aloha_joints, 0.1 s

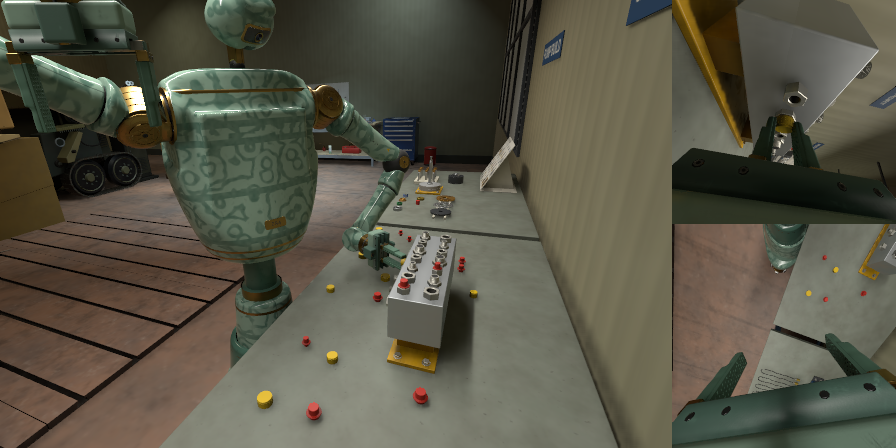R joints 142 59 -114 102 -110 131 -161, 380 -333 1383, 0 0 -100, 42 91 0, 110. L joints 26 55 -107 103 -45 -106 78, 317 282 965, 100 -6 -1, 1 1 100, 23. Torso joints 492. Base. Camera 901 -367 1395, -76 56 -34, 60 80 -4
[0.455, 0.966, -1.874, 1.804, -0.783, -1.848, 1.365, 0.21, 2.480, 1.031, -1.994, 1.787, -1.914, 2.291, -2.818, 1.00, 0.492, 0.000, 0.000, 0.000]

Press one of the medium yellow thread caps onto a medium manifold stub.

[0.471, 0.965, -1.862, 1.786, -0.773, -1.828, 1.368, 0.00, 2.472, 1.021, -1.993, 1.776, -1.911, 2.286, -2.817, 1.00, 0.492, 0.000, 0.000, 0.000]
